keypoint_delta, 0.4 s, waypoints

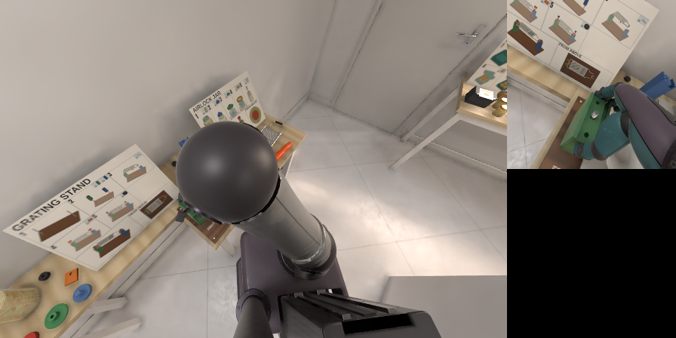R -247 661 231, -13 98 -18, -81 0 58, 82, tips 15 2 124, 21 103 125, 4 96 126, -13 96 121, -28 96 107. Base. Camera 778, 0 84 54, 100 0 0

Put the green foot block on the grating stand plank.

R500500499511501494489500510t500484498i500502499m500510500r500508500l500508496
